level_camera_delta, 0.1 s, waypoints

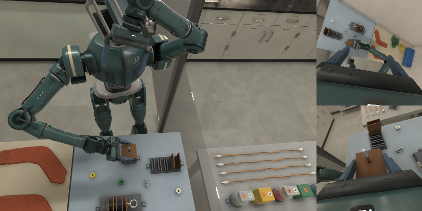R -22 1033 393, 83 55 10, 12 0 -99, 75. L -54 499 470, -20 83 -52, -93 -33 -18, 110. Base. Camera 1153, 10 83 55, 99 -12 0

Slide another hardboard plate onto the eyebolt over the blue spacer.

R500503500500500500490 L501500500499500500500 B500500500
